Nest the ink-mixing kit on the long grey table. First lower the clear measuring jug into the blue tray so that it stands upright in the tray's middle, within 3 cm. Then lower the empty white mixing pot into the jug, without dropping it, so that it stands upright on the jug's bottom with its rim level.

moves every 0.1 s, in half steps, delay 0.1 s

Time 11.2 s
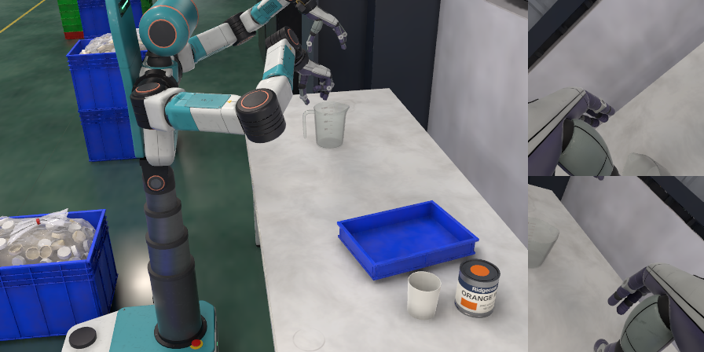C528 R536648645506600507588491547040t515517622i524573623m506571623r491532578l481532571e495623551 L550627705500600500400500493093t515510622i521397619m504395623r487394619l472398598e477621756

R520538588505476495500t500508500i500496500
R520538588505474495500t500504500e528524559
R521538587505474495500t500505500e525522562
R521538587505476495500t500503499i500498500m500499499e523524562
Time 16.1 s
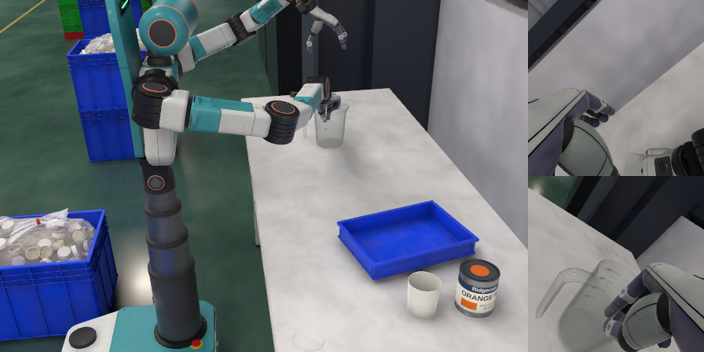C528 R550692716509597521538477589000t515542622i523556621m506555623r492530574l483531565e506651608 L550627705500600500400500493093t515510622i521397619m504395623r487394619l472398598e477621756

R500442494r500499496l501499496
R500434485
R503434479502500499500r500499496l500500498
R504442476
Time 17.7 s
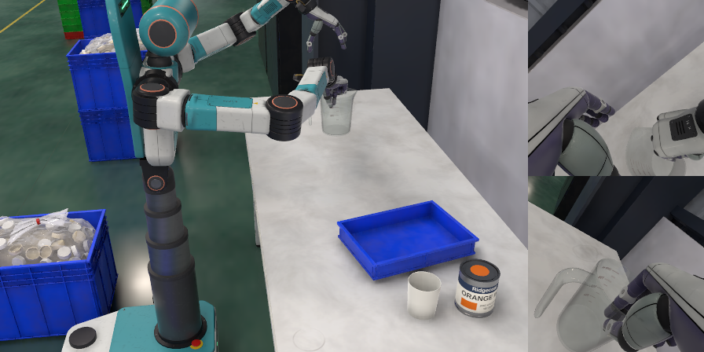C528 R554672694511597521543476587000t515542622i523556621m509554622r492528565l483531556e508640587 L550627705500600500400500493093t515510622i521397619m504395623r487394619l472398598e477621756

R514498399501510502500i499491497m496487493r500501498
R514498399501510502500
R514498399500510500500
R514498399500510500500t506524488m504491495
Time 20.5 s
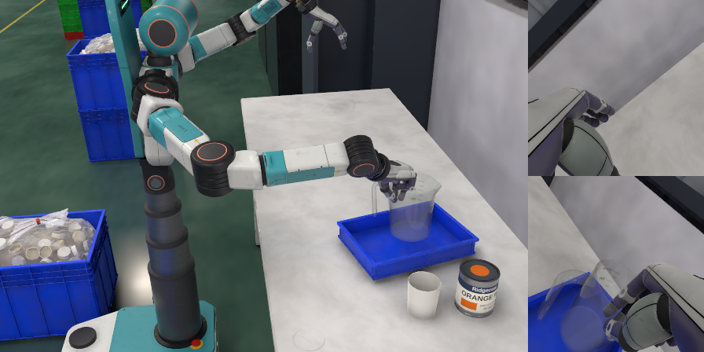C528 R575680549519597514579477556000t514542622i524555621m505555622r492529564l483531556e468642525 L550627705500600500400500493093t515510622i521397619m504395623r487394619l472398598e477621756

R498530501
R498518501
R498512501
R500510500t503517493i498494498m501491495
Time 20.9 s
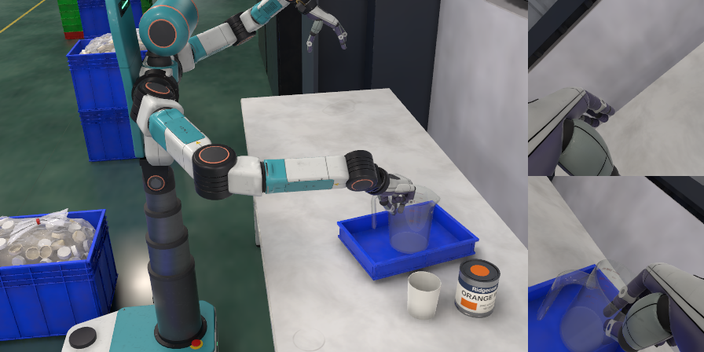C528 R575688548519597513579477556000t514542622i524555621m505555622r492529564l483531556e468644525 L550627705500600500400500493093t515510622i521397619m504395623r487394619l472398598e477621756

Rt501505499i499498500m500497499r500500499
Rt500499500i500501500m499500500r500500501
Rm499501500r499500500
R498500501t500500499i501501500m500501499r500500499
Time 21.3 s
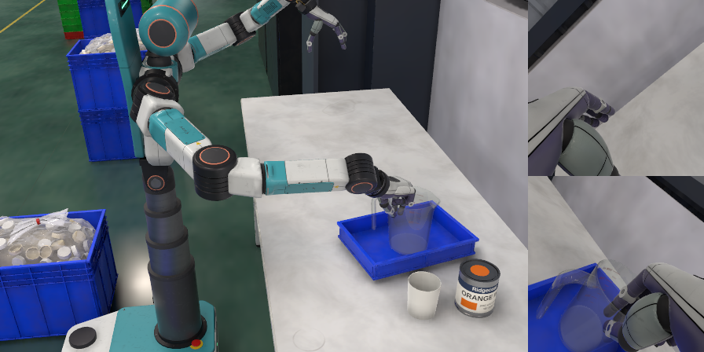C528 R575689548519597513579477556000t514541623i524556622m505556623r492528564l483531556e468644525 L550627705500600500400500493093t515510622i521397619m504395623r487394619l472398598e477621756

Rt500500499i500501500m500502499r500500499
Rt500497500i500503501m500504500
Rt501492499i500507501m500507500r500500503l500500502
Rt501488500i500510501m501510501r499501506l500500508
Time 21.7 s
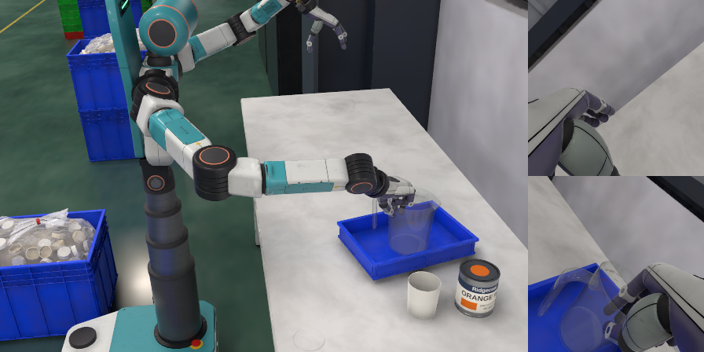C528 R575689548519597513579477556004t514539622i524558622m504558622r492528565l483531556e468644525 L550627705500600500400500493093t515510622i521397619m504395623r487394619l472398598e477621756

Rt501491500i500506501l499500510
Rt500496500m501503500r499502509l500500505
Rm501500500l500501507
Rr500502504l500501506
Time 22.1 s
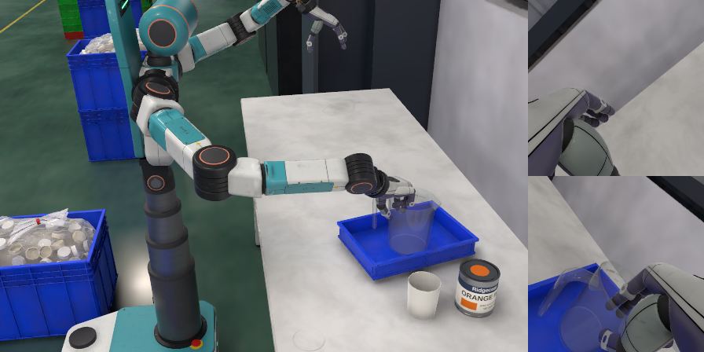C528 R575689548519597513579477556023t515529622i524567623m505567623r492530572l482531564e468645525 L550627705500600500400500493093t515510622i521397619m504395623r487394619l472398598e477621756

Rr500501503
hold
R500496500l500501502
hold
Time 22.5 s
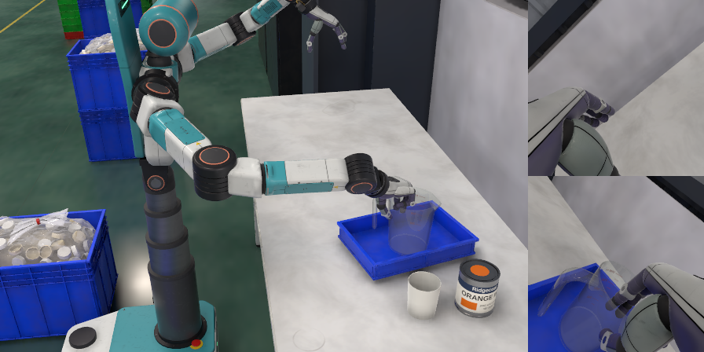C528 R575689548519597513579477556022t515529622i524566623m506566623r491531578l482532570e468644525 L550627705500600500400500493093t515510622i521397619m504395623r487394619l472398598e477621756

hold
R498496501
R498482501
R500464500
R501452496500502500500
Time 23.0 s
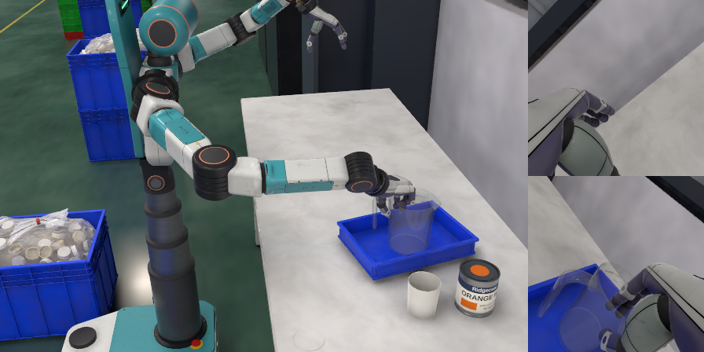C528 R575687548519597513579477556022t515529622i524566623m506566623r491531578l482532570e468644525 L550627705500600500400500493093t515510622i521397619m504395623r487394619l472398598e477621756

R501452489498506501500
R507466473498516499500
R511484458498524499500
R512496445496530499500
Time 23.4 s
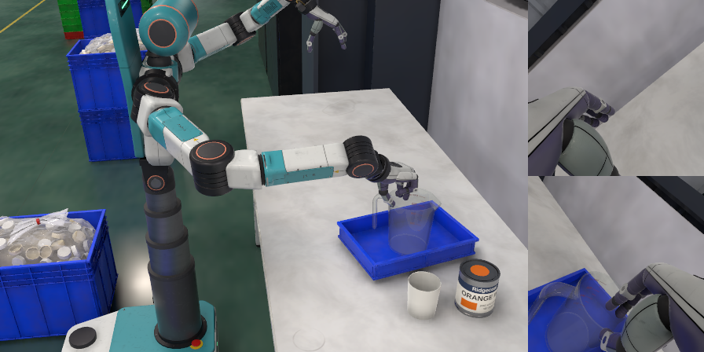C528 R576678545520597511583477551022t515529622i524566623m506566623r491531578l482532570e467641524 L550627705500600500400500493093t515510622i521397619m504395623r487394619l472398598e477621756

R514500443493534498500
R513500447493536498500
R512504451493534498500
R514508451493534498500
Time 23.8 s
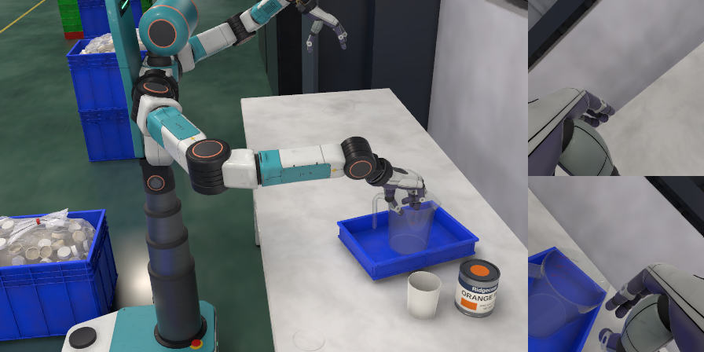C528 R579678533523597502593478530022t515529622i524566623m506566623r491531578l482532570e465639523 L550627705500600500400500493093t515510622i521397619m504395623r487394619l472398598e477621756

R513512449495534497500e500492500
R515514448495534495500
R515518446493536498500
R514524444493536498500
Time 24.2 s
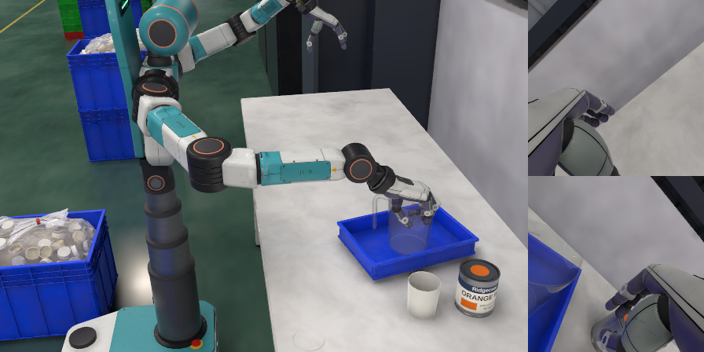C528 R582681521524597492597476507022t515529622i524566623m506566623r491531578l482532570e466638523 L550627705500600500400500493093t515510622i521397619m504395623r487394619l472398598e477621756

R515528442493534498500
R517532440493534498500
R517534441493534498500
R515534446493532498500
